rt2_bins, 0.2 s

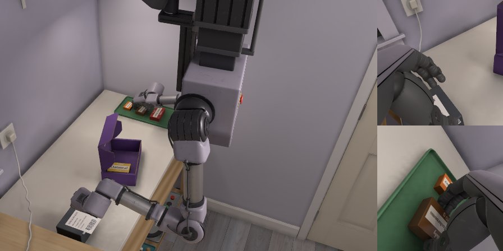R 433 -583 25, -6 -31 -95, 98 -18 0, 47, tips 15 15 124, 23 76 125, 5 77 125, -13 75 121, -36 84 109. L 388 204 167, -3 -39 -92, -93 35 -12, 56, tips 15 -11 125, 24 -82 126, 5 -82 125, -14 -83 122, -35 -82 110. Base. Camera -92 1099 1380, 12 -76 -64, -98 -21 7

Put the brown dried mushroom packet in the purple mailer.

0 128 128 141 128 128 128 169 128 128 128 128 128 128 128 128 128 128 128 128 128 127 128 128 128 128 128 128 128 105 128 128 128 128 128 128 128 128 128 128 128 128 128 128 128 128 128 128
